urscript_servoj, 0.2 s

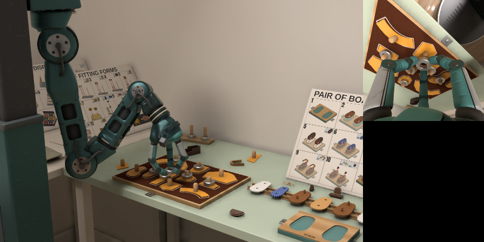R joints 37 0 143 -27 -106 -149, 288 -211 829, 10 -4 -99, -12 99 -5, 28, tips 0 -22 151, 19 11 151, -19 11 151. Torso joints 572. Base. Camera -736 -1102 1349, 74 61 -27, 63 -77 -1
servoj([0.6426, 0.0065, 2.4990, -0.4776, -1.8525, -2.5941])
rq_move(206)
set_thumb([0.000, -0.022, 0.151])
set_index([0.019, 0.011, 0.151])
set_middle([-0.019, 0.011, 0.151])
set_torso([0.572])
set_base([0.000, 0.000, 0.0000])

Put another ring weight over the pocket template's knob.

servoj([0.6567, -0.0161, 2.4835, -0.4810, -1.8233, -2.5844])
rq_move(232)
set_thumb([0.000, -0.014, 0.148])
set_index([0.008, 0.004, 0.146])
set_middle([-0.008, 0.004, 0.146])
set_base([0.000, 0.000, -0.0004])
